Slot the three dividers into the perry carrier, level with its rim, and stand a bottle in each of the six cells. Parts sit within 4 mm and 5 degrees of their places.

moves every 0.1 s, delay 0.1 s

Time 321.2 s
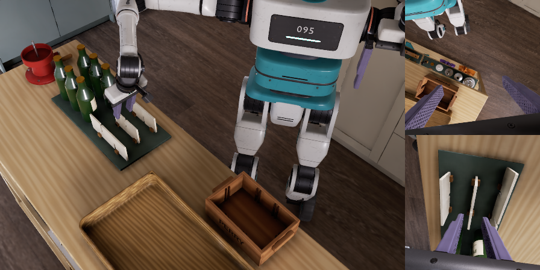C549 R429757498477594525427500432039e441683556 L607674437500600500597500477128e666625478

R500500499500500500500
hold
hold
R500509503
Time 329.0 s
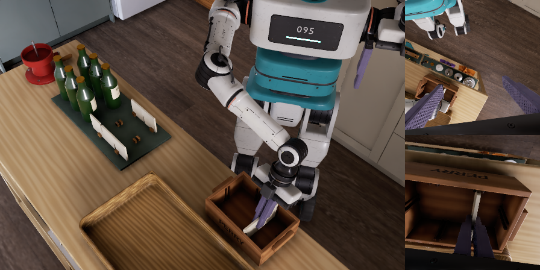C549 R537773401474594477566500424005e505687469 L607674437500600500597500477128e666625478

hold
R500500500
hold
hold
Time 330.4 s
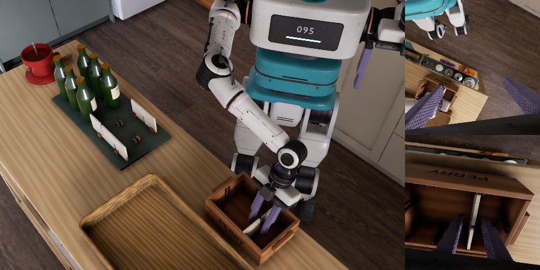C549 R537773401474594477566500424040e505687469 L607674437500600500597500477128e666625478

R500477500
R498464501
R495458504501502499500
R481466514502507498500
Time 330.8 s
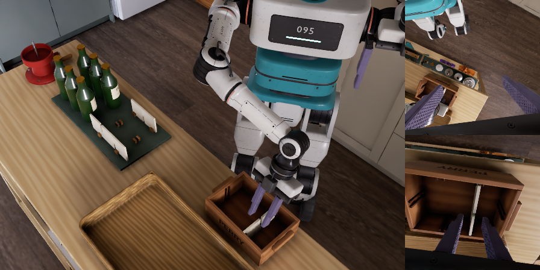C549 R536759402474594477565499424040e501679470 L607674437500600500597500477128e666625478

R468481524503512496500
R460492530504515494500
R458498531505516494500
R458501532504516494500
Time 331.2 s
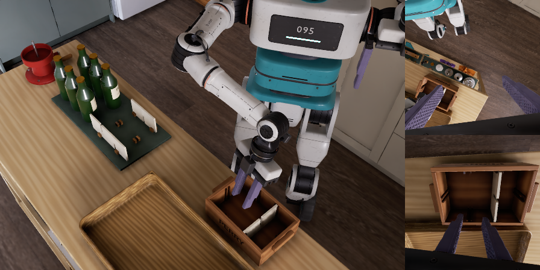C549 R519754414478597487548499412040e483675476 L607674437500600500597500477128e666625478

R459501531503516493500e458496526
R459501531503515493500
R459501531503515493500
R459501531503516493500
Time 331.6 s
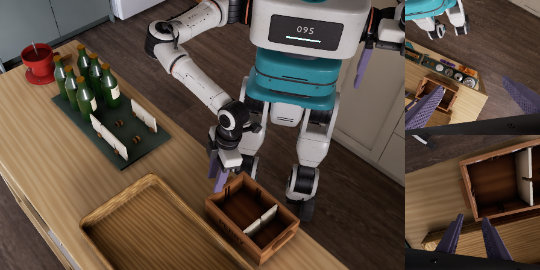C549 R501754428487599495526499403040e465674489 L607674437500600500597500477128e666625478

R459500530503516493500
R459500530502515494500
R459501530501515494500
R459500529500516493500
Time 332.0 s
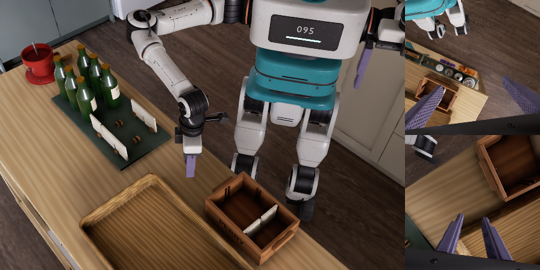C549 R483754441496600499502499400040e450676507 L607674437500600500597500477128e666625478

R459500529500516493500
R460501529500515493500
R460501528500515493500
R459500528499516493500
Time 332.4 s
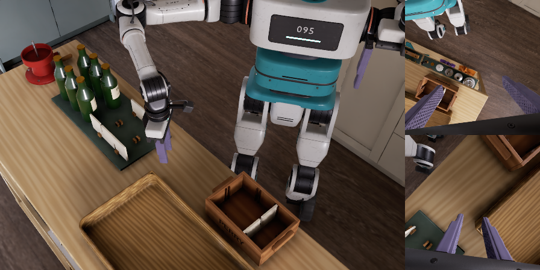C549 R465754454508600498478500402040e442680528 L607674437500600500597500477128e666625478

R458499528498516494500
R459500528498515494500
R459500528498515494500
R459500527497515494500
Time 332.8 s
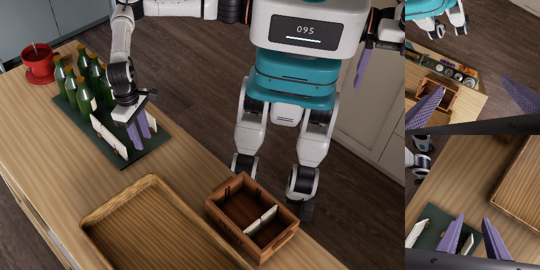C549 R446754466517598491455500411040e440683547 L607674437500600500597500477128e666625478

R458500527497516494500
R458500527496516495500
R459500527496515495500
R462504524496514495500
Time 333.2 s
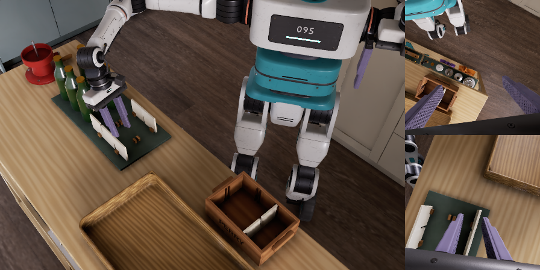C549 R428754478522596481435500424040e441685560 L607674437500600500597500477128e666625478

R468510520497512496500
R481515512498507498500
R492516505
R498510501
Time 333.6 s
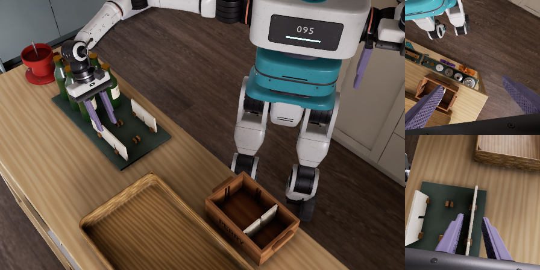C549 R418760484524594475427500432040e442685564 L607674437500600500597500477128e666625478

hold
hold
R500500500
R500501500
R500508500
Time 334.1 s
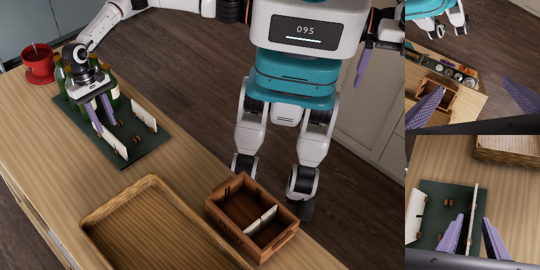C549 R418760484523594475427500432040e442685563 L607674437500600500597500477128e666625478

R501515500
R501521500
R500524500
R500521500
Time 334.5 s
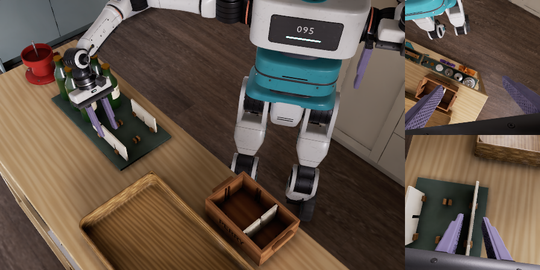C549 R418768484524594475427500432040e442685562 L607674437500600500597500477128e666625478

R500516500
R500508500
hold
hold
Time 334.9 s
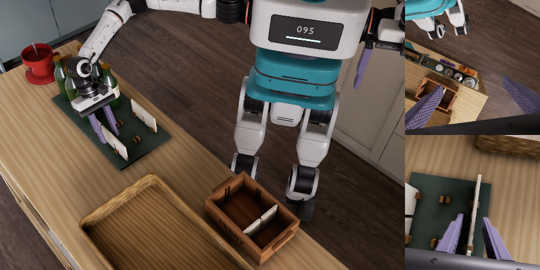C549 R419773484524594475427500432040e441686560 L607674437500600500597500477128e666625478

R500500500500500500460
hold
hold
hold
hold
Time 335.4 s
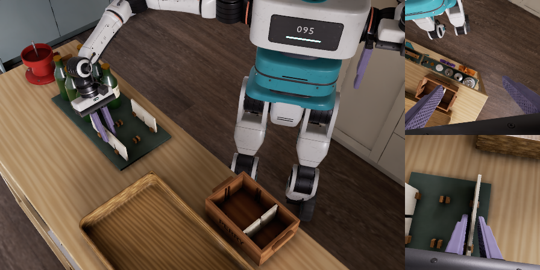C549 R419773484524594475427500432005e441686560 L607674437500600500597500477128e666625478

hold
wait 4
R500489500
R501477499
R505465496
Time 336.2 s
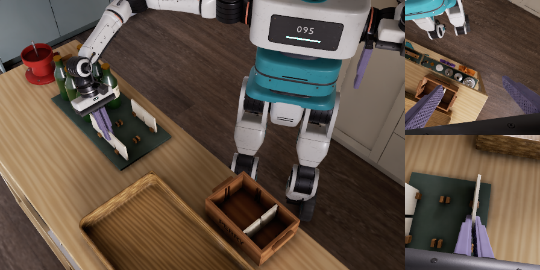C549 R418770484523594475427500432005e442685562 L607674437500600500597500477128e666625478

R512458492
R522462486
R532470479500500500500
R539481474
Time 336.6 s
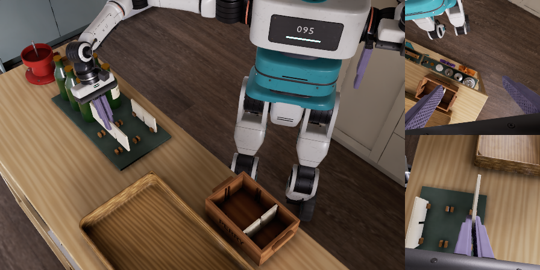C549 R426754479523594475427500432005e442685564 L607674437500600500597500477128e666625478

R542489472
R543495471
R543498471500501499500
R543500471
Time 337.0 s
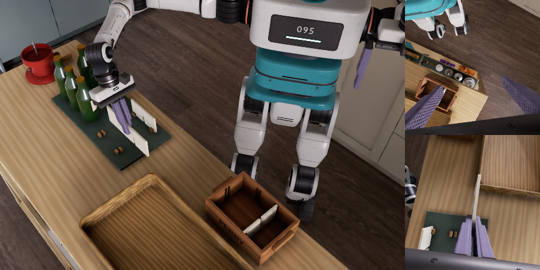C549 R444749467523594475427500432005e441684556 L607674437500600500597500477128e666625478

R544500472
R543500472e498496473 Le500500500
R543500472
R543499471
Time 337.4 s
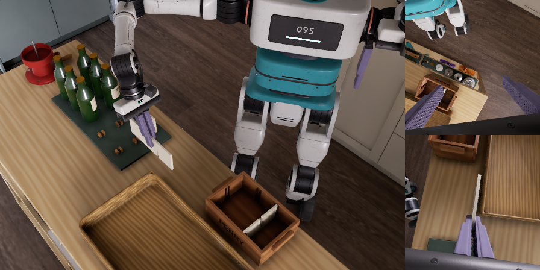C549 R464750454523594475426500433005e440683544 L607674437500600500597500477128e666625478

R544500471
R543500471499501500500
R543500472
R543500472e510494461
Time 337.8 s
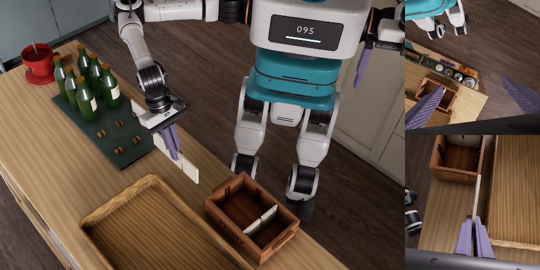C549 R483750442522594475425500433005e442682527 L607674437500600500597500477128e666625478

R543500471
R543499471
R543499472
R543499472
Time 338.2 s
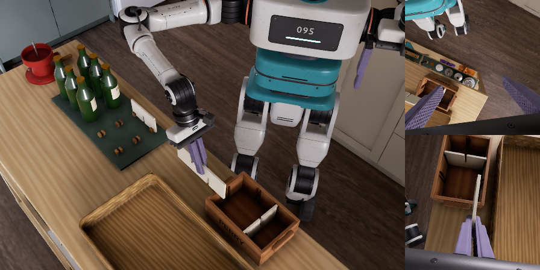C549 R502750429523594475425500433005e450681508 L607674437500600500597500477128e666625478

R542500471
R542500472499501500500
R542501473
R538503475
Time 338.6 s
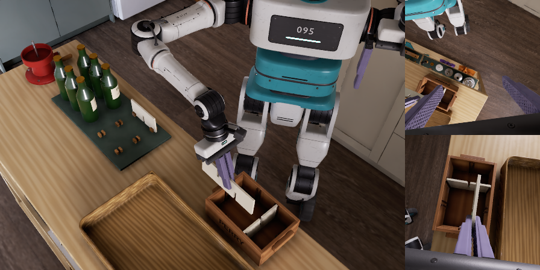C549 R521750417522594475425500434005e462681491 L607674437500600500597500477128e666625478

R533506478e527501475
R523509484e520502483
R513511491e512505490
R505508497e504503497
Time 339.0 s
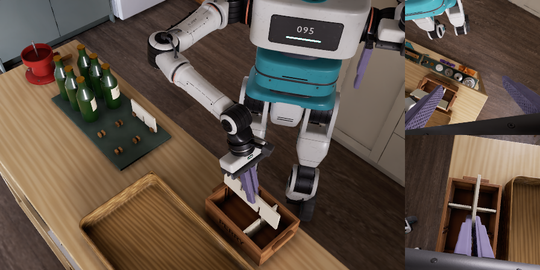C549 R534753408522594474425500434005e471682483 L607674437500600500597500477128e666625478

hold
hold
hold
hold
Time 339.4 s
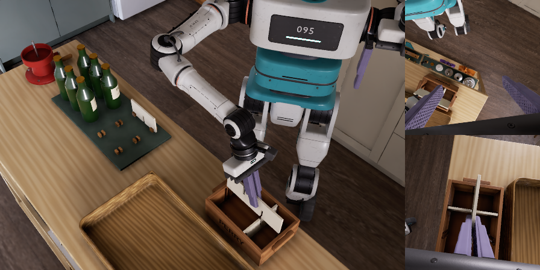C549 R535754408522594474425500434005e472682483 L607674437500600500597500477128e666625478

hold
R500501500
R500503500
R500504500
R500505500
R500505500
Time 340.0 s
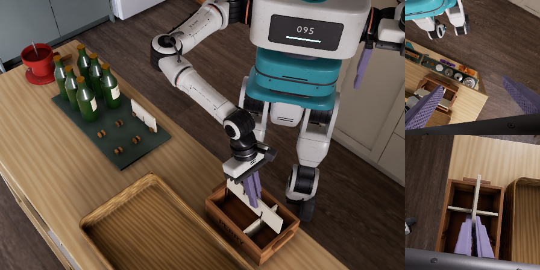C549 R535756408522594474425500434005e472683483 L607674437500600500597500477128e666625478

R500504500
R500504499
R500504499
R500503500
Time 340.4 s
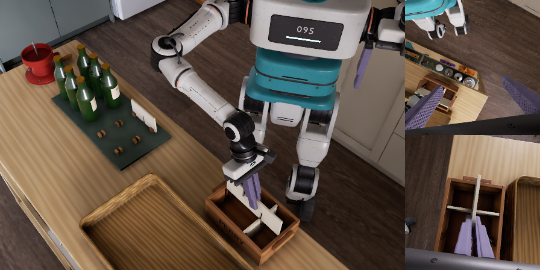C549 R535758408522594474425500434005e472684482 L607674437500600500597500477128e666625478

hold
hold
hold
R500508500
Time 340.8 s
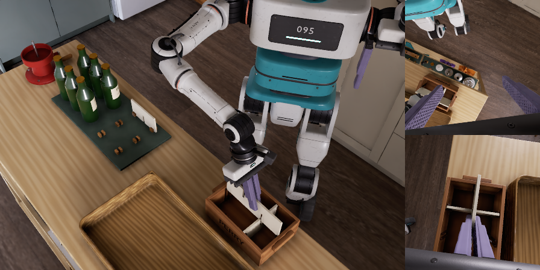C549 R535758408522594474425499434005e472684482 L607674437500600500597500477128e666625478

R500515500
R500520500
R500522500
R500521500
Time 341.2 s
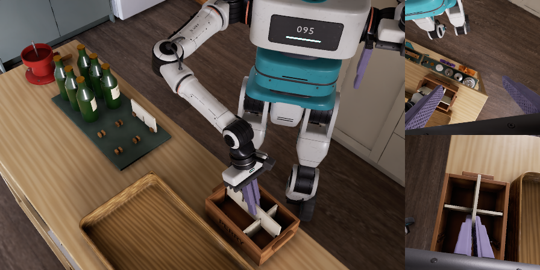C549 R535767408522594474425500434005e473688482 L607674437500600500597500477128e666625478

R500518500
R500514500
R500510500500500500535
R500505500
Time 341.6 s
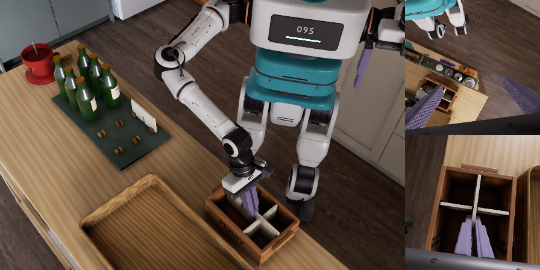C549 R535773408522594474425500434005e473692482 L607674437500600500597500477128e666625478

hold
hold
hold
hold
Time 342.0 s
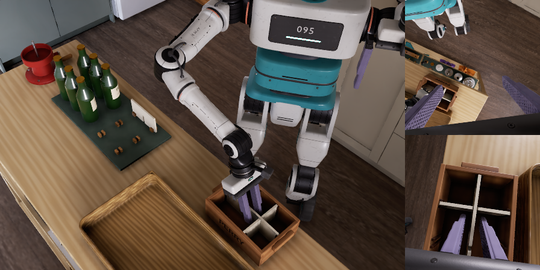C549 R535773408522594474425500434040e474692482 L607674437500600500597500477128e666625478

hold
hold
R500489500
R498478502
R490470511
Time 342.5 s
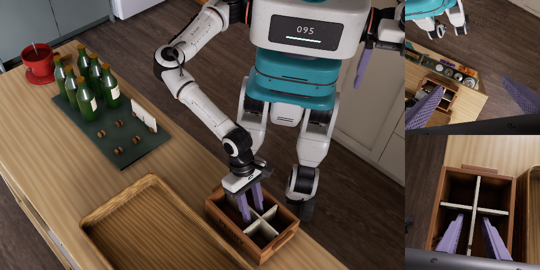C549 R535769408522594474425500434040e472689482 L607674437500600500597500477128e666625478

R481468522
R473475532
R468486538
R466494540501499500500
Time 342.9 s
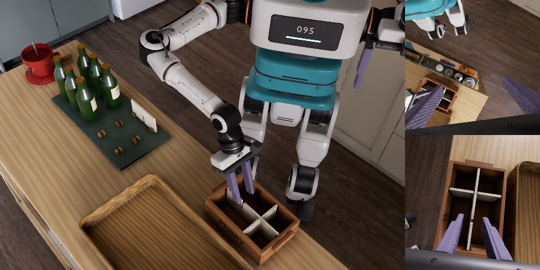C549 R523758421522594473425499434040e459684494 L607674437500600500597500477128e666625478

R465498540e470495542
R465500541
R465501541
R465501541
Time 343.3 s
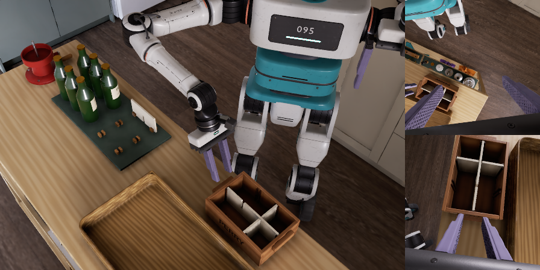C549 R508757439523594473425499434040e446683515 L607674437500600500597500477128e666625478

R465501541501499500500
R465501540
R465501540
R466501541
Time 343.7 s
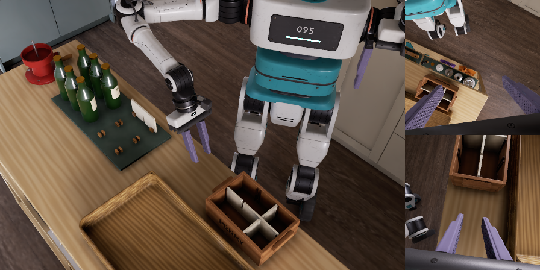C549 R492757456523594474426499433040e440684539 L607674437500600500597500477128e666625478

R466500540
R465500540
R465500540501499500500
R466501540
